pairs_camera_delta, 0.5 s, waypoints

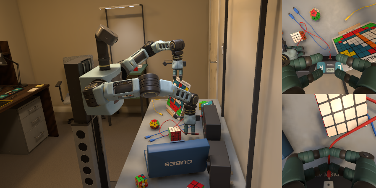R 273 232 1323, 5 94 33, 19 -33 93, 0, tips 19 -5 109, 19 7 109, -19 7 109, -19 -7 109. L 232 -82 1462, 8 94 32, 20 -33 92, 23, tips 19 20 109, 19 -19 109, -19 -20 109, -19 20 109. Base. Camera 701, -8 -94 -32

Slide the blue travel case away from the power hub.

R: position x=+16 y=-1 z=-5 rotation rx=+0.1 ry=+0.0 rz=+0.0 thumb thumb_x=+0 thumb_y=+7 thumb_z=-6 index index_x=+0 index_y=-11 index_z=-9 middle middle_x=+0 middle_y=-10 middle_z=-8 ring ring_x=+0 ring_y=+10 ring_z=-8 | L: position x=+0 y=+0 z=+0 rotation rx=+0.6 ry=-0.3 rz=-0.3 grip=+1 thumb thumb_x=+0 thumb_y=+0 thumb_z=+0 index index_x=+0 index_y=-1 index_z=+0 middle middle_x=+0 middle_y=+0 middle_z=+0 ring ring_x=+0 ring_y=+0 ring_z=+0 | base forward=+0 left=+0 turn_left=+0.0
